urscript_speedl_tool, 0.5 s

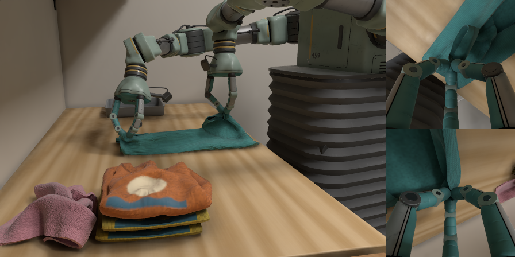R -167 236 887, -9 87 -48, -31 -48 -82, 1, tips 0 -9 144, 8 4 144, -7 3 144. L 87 188 965, 2 99 -16, -99 4 13, 2, tips 0 10 143, 7 -5 143, -8 -3 143. Base. Camera 289, 0 24 97, 100 0 0

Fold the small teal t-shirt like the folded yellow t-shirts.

speedl(in_tool([-0.012, -0.024, 0.004, -0.10, 0.11, 0.02]), a=5) # right
rq_move(219) # right
set_thumb([0.000, 0.000, 0.000]) # right
set_index([0.000, 0.000, 0.000]) # right
set_middle([0.000, 0.000, 0.000]) # right
speedl(in_tool([-0.054, 0.017, 0.040, 0.00, 0.07, 0.00]), a=5) # left
rq_move(229) # left
set_thumb([0.000, 0.000, 0.000]) # left
set_index([0.000, 0.000, 0.000]) # left
set_middle([0.000, 0.000, 0.000]) # left
set_base([0.000, 0.000, 0.000])
